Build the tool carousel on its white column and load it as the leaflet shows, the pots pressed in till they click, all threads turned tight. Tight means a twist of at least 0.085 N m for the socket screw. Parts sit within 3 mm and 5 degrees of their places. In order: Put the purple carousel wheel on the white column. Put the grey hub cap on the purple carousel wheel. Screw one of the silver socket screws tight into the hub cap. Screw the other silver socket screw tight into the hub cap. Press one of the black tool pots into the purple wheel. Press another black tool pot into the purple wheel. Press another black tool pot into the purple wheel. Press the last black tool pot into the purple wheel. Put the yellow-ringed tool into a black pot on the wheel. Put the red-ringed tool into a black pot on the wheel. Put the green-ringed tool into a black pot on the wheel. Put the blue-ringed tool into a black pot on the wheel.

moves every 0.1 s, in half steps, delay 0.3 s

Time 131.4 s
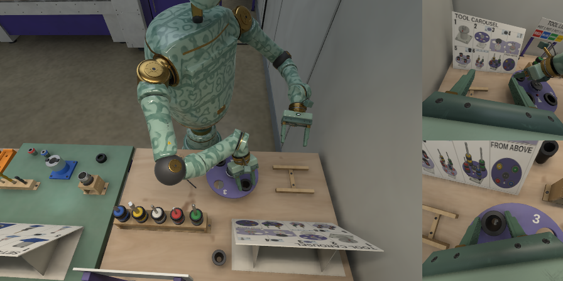C554 R534715349520588456409500459052e467645332 L578683379481541411402500520075e585669500

R498498500
R495484503
R490466506
R483446492502498500503
R473436472503494503500
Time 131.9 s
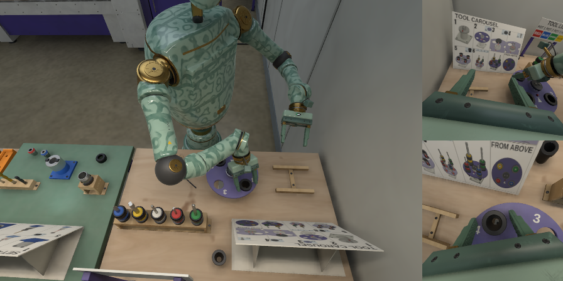C554 R534715349520588456409500459070e468645332 L578683379481541411402500520075e585669501

R465444443505488503500
R462458418505486503500
R460466410505486505500
R460466410507484506500
R460468410507484504500
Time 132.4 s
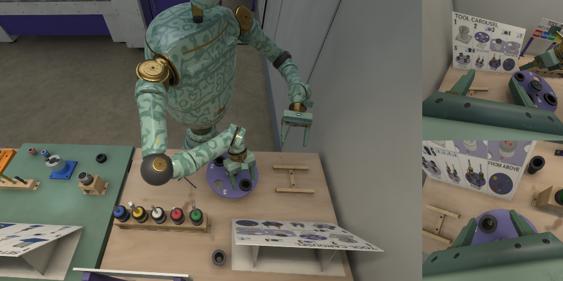C554 R528702344521589459411500454073e457636327 L578683379481540410402500520075e585669500

R460474410505484503500
R455492415505482505500
R452512420507482506500
R452532430505482505500
R451546440505482505500
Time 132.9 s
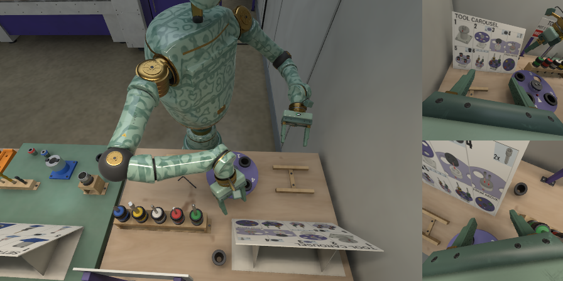C554 R516693316523592469420500440073e431626328 L578683379481541411402500520075e585669501

R454552445505482503500
R458558448503482503500
R471564453502482502500
R487568456500484500500
R506570464498484500500
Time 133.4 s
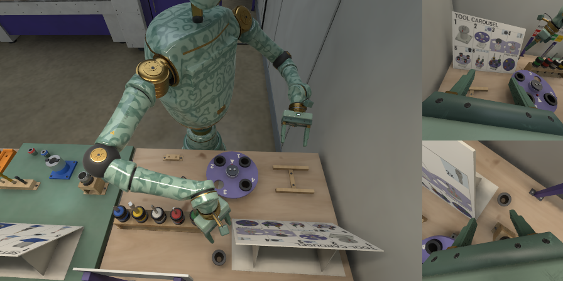C554 R503704297524595478431500427073e424628330 L578683379481541411402500520075e585669500

R516566471498484498500e544528493
R519552479498488498500
R517536487497492497500
R509520496
hold
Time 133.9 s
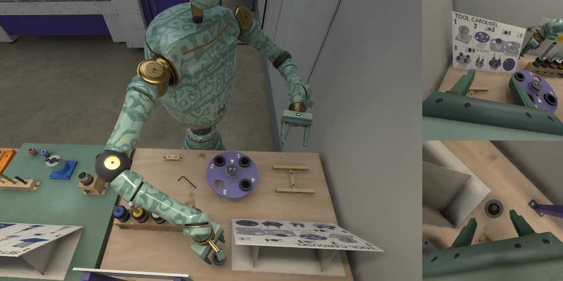C554 R502722286527595482443501418073e433635328 L578684379481541411402500520075e585669500

hold
hold
hold
R504512499
R509524498
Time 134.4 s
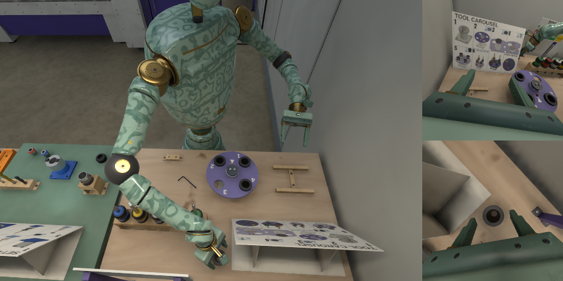C554 R504726285528594481445500417073e435637329 L578683379481541411402500520075e585669500

R509528498
R507526497500500500487
R502516498
R500506500
hold
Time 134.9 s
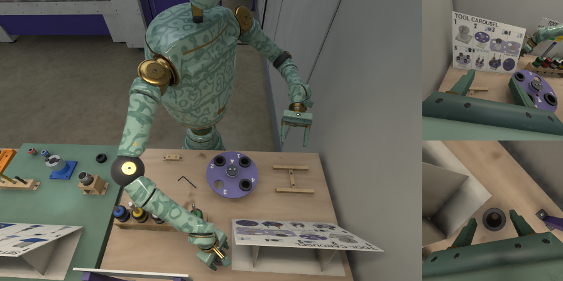C554 R505732285528594482445500416071e439641329 L578684379481541411402500520075e585669500

hold
R500498500500500500460
R500500500500500500460
R500500500500500500490
R500500500500500500490
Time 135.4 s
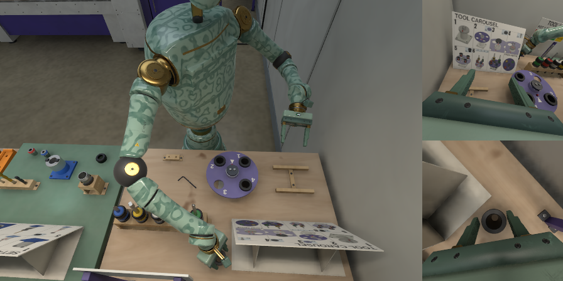C554 R506733285528594482445500417053e439641329 L578683379481541411402500520075e585669500

R500500500500500500490
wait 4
R498482500
R494464499
R481446492500498500500
R468434487
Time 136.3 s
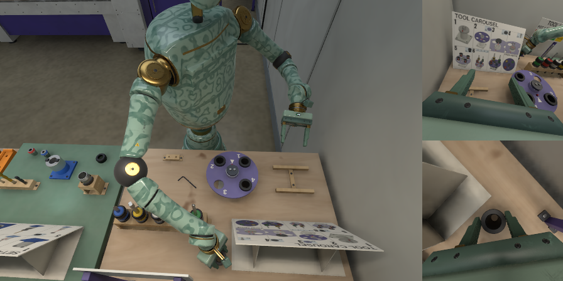C554 R506732284528594482445500417053e439641329 L578684379481541411402500520075e585669500

R470426498502496500500
R479428520502492502500
R503440554502490502500
R525450583502488502500
R537458596502488502500
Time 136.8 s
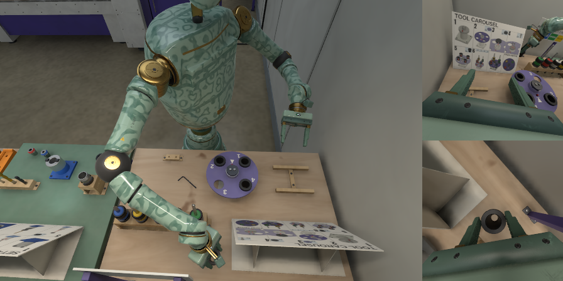C554 R499714284528594483448500415053e428632329 L578683379481541411402500520075e585669500

R538458598502488502500e500484498
R538460600502486502500e507484495
R535462602502486502500
R525470604502486500500
R515476610502486498500
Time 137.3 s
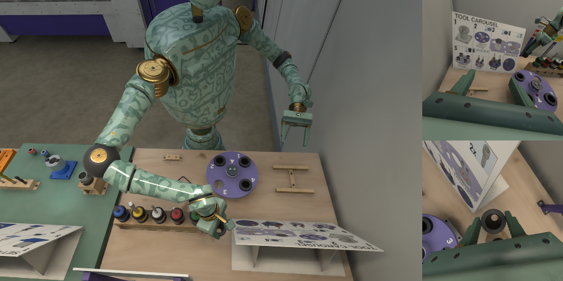C554 R507703306528595485457499410053e424628330 L578683379481541411402500520075e585669500

R498488612502484498500
R484500611500484498500
R477510608501486496500
R477514597501486496500
R484524566500490498500
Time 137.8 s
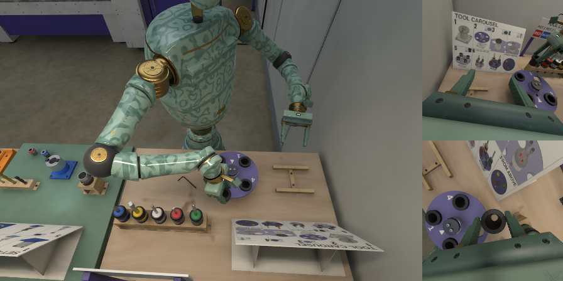C554 R511697335530595490470499405053e425627329 L578683379481541411402500520075e585669500

R492530529
R498520510
hold
hold
hold
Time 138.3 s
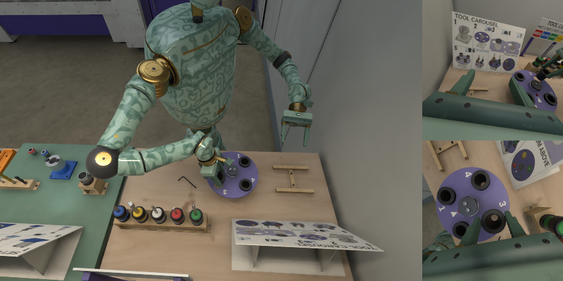C554 R507703353532594492478500403053e425631330 L578684379481541411402500520075e585669500

hold
hold
R498498498
hold
R500500500500500498500
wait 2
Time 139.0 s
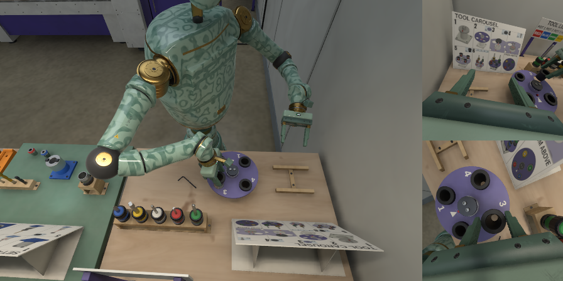C554 R507703353532594492478500403053e425631330 L578683379481541411402500520075e585669500

R498508498
R499518496
R498526498
R500532500
R500534500
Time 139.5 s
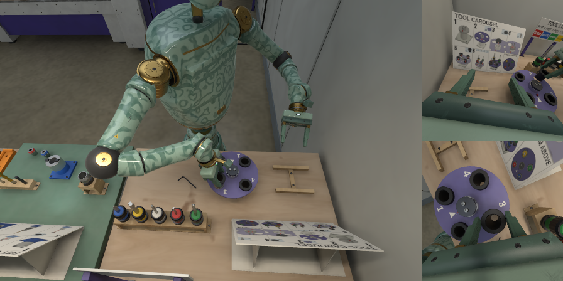C554 R507705352533594492478500403053e424631330 L578683379481541411402500520075e585669500

R500532500
R500530502
R498526500
R498522500
R500522500
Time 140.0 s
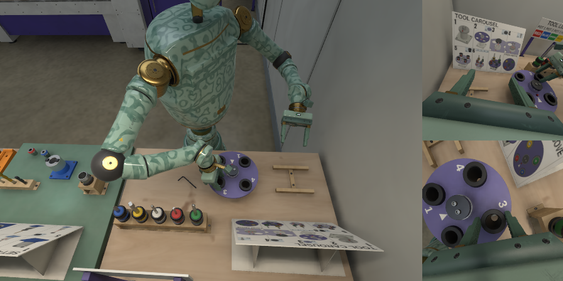C554 R507715352533594492478500403053e427635330 L578683379481541411402500520075e585669500

R500524500
R500520500
R498508502
R498498502
R498496502500498500500
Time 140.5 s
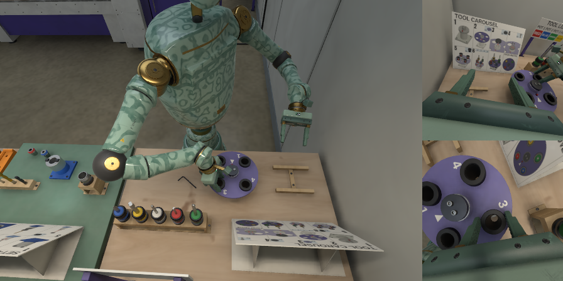C554 R507716352534594492477499403053e427636330 L577684379481541410402500520075e585669500

hold
hold
hold
R498496502500500500517
hold
hold
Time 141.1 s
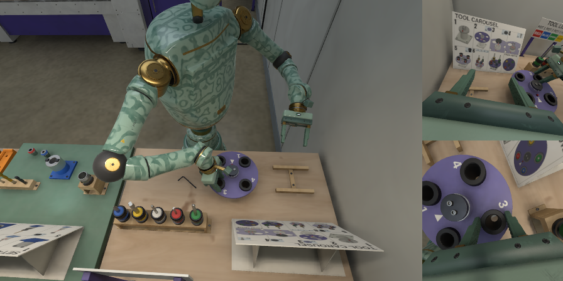C554 R507716352534594492478499402053e427636330 L578683379481541411402500520075e585669500

R500498500
R500496500
R498486502
R493470503
R489442502
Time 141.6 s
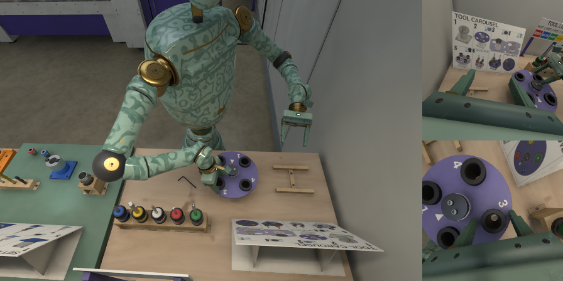C554 R506716352534594492478500402070e426636330 L578684379481541411402500520075e585669500

R489424504
R491434502
R496456501
R500478500
hold
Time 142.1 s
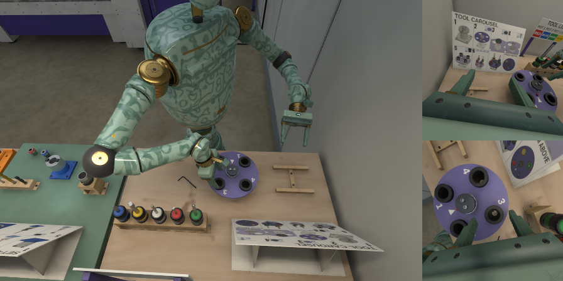C554 R504701353534594492478500402070e421629331 L578683379481541410402500520075e585669500

hold
hold
B498501499
B492505495
B484511490
B475517485
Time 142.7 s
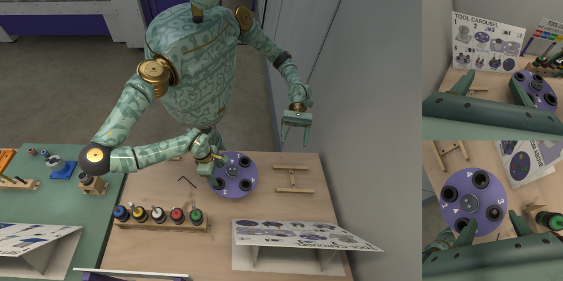C554 R504698353534594492478500402070e420628331 L578683379481541411402500520075e585669500

B468521480
B463525476
B460528475
B457529473
B457529473
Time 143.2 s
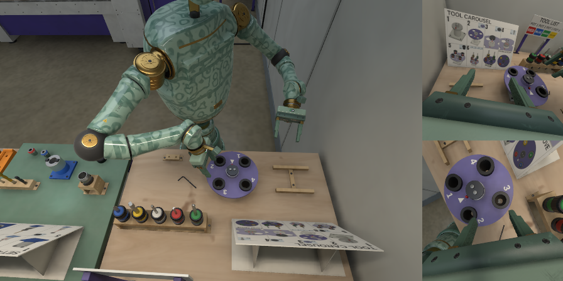C554 R496698364533594491473500404070e411628346 L570684387477541412403500525075e583669508

B460527475
B464524477
B469521481
B476516486
B484511490
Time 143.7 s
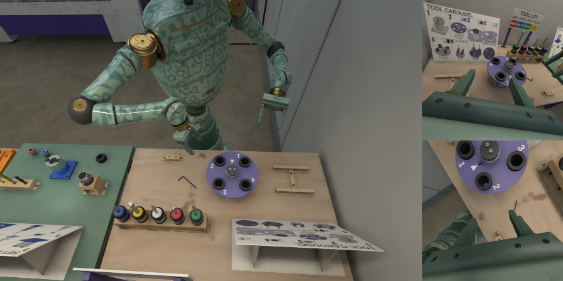C554 R479698390532594487464499407070e393628380 L555683405469540414406500534075e580669524

hold
hold
hold
hold
hold
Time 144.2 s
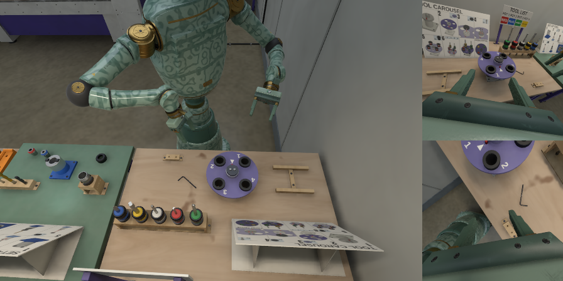C554 R472698403531594485459499409070e385628397 L549683414465540416408500539075e580669531

hold
hold
R497500493498506500491
R492500488498512500500
R488502481497520497500
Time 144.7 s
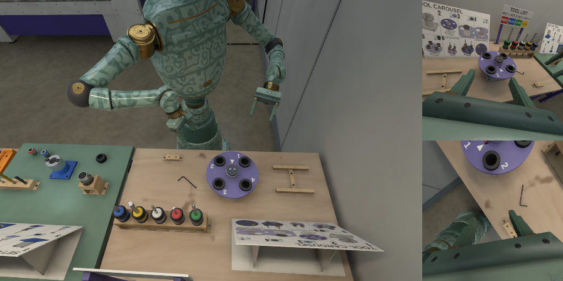C554 R472698402531594486459500409070e385628397 L549683414465541416408500539075e580669531

R484502470493528496500
R481502465491532496500
R479502463491534496500
R477504462491536496500
R476504460490536498500
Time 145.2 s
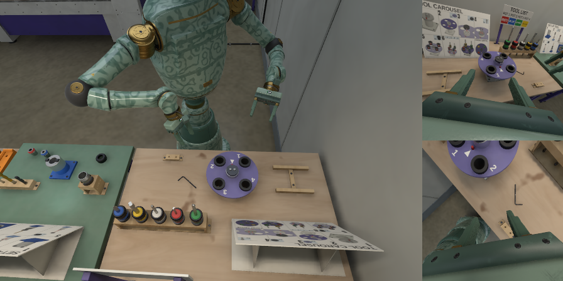C554 R469699396530592476444497417061e383628399 L549683414465541416408500539075e580669531

R474504460490534498500
R474502458490534498500
R472504457490534498500
R473504455488534497500
R471504453488534497500
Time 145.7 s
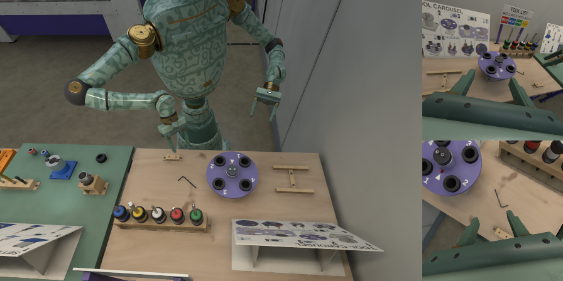C554 R462700385522589460420493441061e382628400 L549684414465541416408500539075e580669531

R470504451488532499500
R466504448486532499500
R465504445484532499500
R462504441484532499500
R457504433482532498500
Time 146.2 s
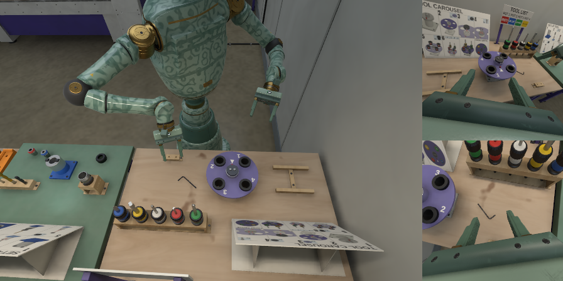C554 R454701372508584446405490471061e382629400 L549683414465541416408500539075e580669531

R452506426480530498500
R450508420480528496500
R449508413478522495500
R448506411477516495500
R449506411477508493500
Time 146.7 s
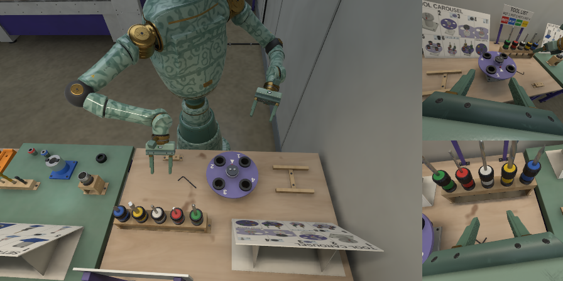C554 R442703354492573433400491502061e382630400 L549683414465541416408500539075e580669531

R454506419479502491500
R466506441485498495500
R477502462491496496500
R490500481
hold
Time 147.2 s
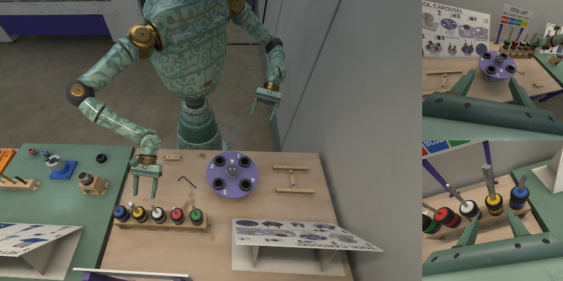C554 R430705332488561422401498514061e381631400 L549683414465541416408500539075e580669531

hold
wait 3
R500500502
R499500504
hold
hold
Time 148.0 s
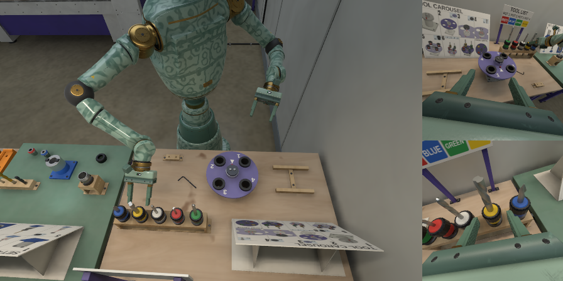C554 R427705327490558419401500512061e381631401 L549683414465541416408500539075e580669531

hold
R502500490e510498492
R503504478498502500500
R503514468
R501524467
R498522473
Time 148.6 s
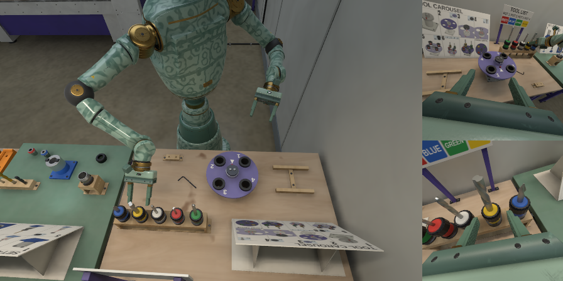C554 R427705325490557419401500512061e382631400 L549684414465541416408500539075e580669531

R496518481500500500496
R498510489
R499504496
hold
hold
